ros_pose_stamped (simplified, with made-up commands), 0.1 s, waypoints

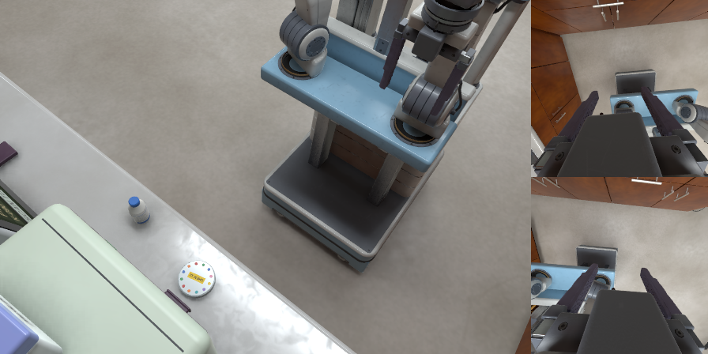R 540 -281 305, 0 0 -100, 0 -100 0, 80. L 552 190 305, 0 0 -100, 0 -100 0, 80. Camera 1063 287 767, -43 -32 -84, -62 78 2
right_pose: {position: {x: 0.5403, y: -0.2810, z: 0.3049}, orientation: {x: -1.000, y: 0.000, z: 0.000, w: 0.000}}
right_gripper: {position: 0.0800}
left_pose: {position: {x: 0.5522, y: 0.1900, z: 0.3049}, orientation: {x: -1.000, y: 0.000, z: 0.000, w: 0.000}}
left_gripper: {position: 0.0800}

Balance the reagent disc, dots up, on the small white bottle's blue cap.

idle: true
